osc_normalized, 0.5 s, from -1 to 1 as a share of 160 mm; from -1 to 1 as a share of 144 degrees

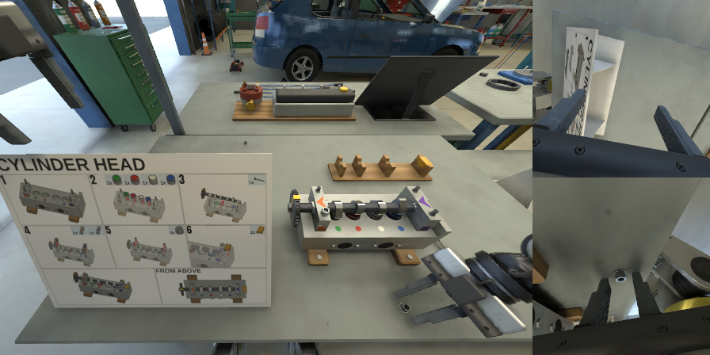R 171 -272 21, -16 55 -82, -96 -26 1, 30. L 370 330 298, 0 0 -100, 100 0 0, 95. Base. Head 0 47. Camera 120 0 430, 68 0 -73, 0 -100 0

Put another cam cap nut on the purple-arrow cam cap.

[0.001, 0.001, -0.008, 0.000, 0.000, 0.000, 0.99, 0.000, 0.000, 0.000, 0.000, 0.000, 0.000, -0.72, 0.000, 0.000, 0.000, 0.000, 0.000]
